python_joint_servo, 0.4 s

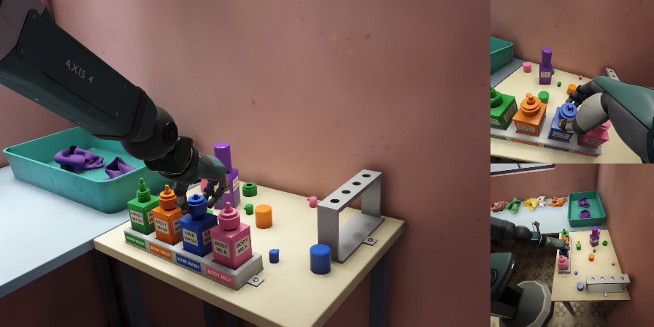R joints -15 -2 131 8 37, 509 153 922, 11 40 -91, 97 -24 1, 32, tips 16 23 125, 24 70 126, 6 70 125. Torso joints 469. Base. Camera 7 -395 1269, 71 61 -35, 63 -78 -7
arm.servo_j([-0.260, -0.042, 2.281, 0.133, 0.643])
arm.gripper.move(0.032)
arm.move_thumb(0.016, 0.023, 0.125)
arm.move_index(0.024, 0.070, 0.126)
arm.move_middle(0.006, 0.070, 0.125)
torso.move(0.469)
base.move(0.000, 0.000, 0.000)

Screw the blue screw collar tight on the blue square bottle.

arm.servo_j([-0.318, 0.013, 2.138, 0.321, -0.220])
arm.gripper.move(0.039)
arm.move_thumb(0.015, 0.019, 0.125)
arm.move_index(0.024, 0.074, 0.126)
arm.move_middle(0.006, 0.074, 0.125)
